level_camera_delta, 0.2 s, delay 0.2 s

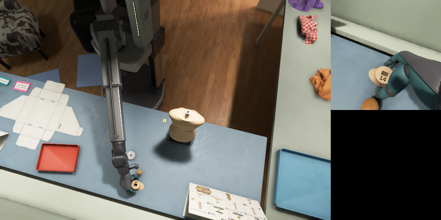R -181 1420 29, 41 91 -11, -24 0 -97, 67, tips 15 6 122, 24 88 123, 6 89 123, -9 31 78, -18 32 70. Base. Camera 2178, 0 94 34, 100 0 0

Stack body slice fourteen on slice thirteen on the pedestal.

R500500500500500500474t500513500i500486501m500485500r500500500l501500500 B500500500
